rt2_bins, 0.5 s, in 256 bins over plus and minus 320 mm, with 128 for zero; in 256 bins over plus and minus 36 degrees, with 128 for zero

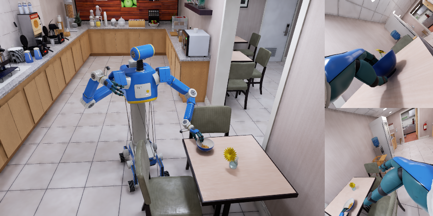R 525 -260 1342, 22 86 -47, 97 -25 1, 96, tips 15 -12 123, 21 106 124, 4 106 125. L 632 352 804, 70 16 -69, -68 -15 -72, 32, tips 15 -24 124, 22 -70 125, 4 -70 125. Base. Camera 1967 -509 2000, -82 31 -49, 35 94 1

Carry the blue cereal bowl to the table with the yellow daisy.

0 128 128 128 128 128 128 0 128 128 128 128 128 128 128 128 128 119 126 147 128 128 128 171 128 128 128 128 128 128 128 128 128 128 128 128
